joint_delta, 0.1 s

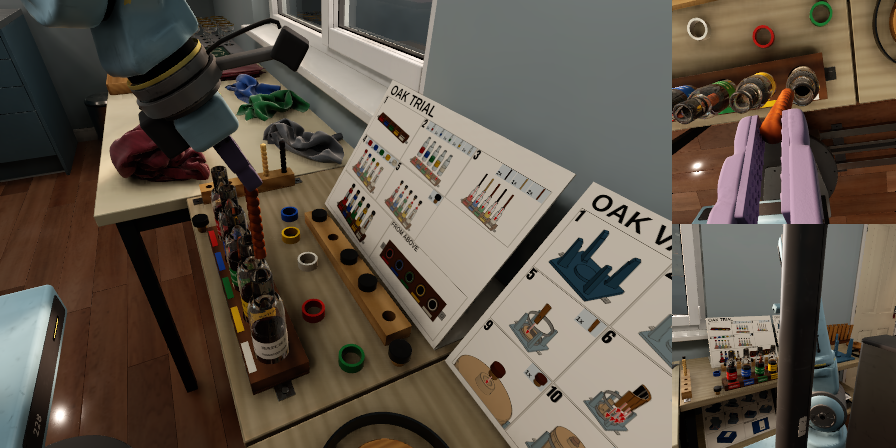R joints -45 14 -75 105 15 61 119, 512 -120 299, 42 1 -91, 3 -100 0, 12. Torso joints 405. Base. Camera 460 -444 477, 33 73 -60, 91 -41 1

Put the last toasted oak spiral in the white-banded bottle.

R530506511506515496480488 B500500500
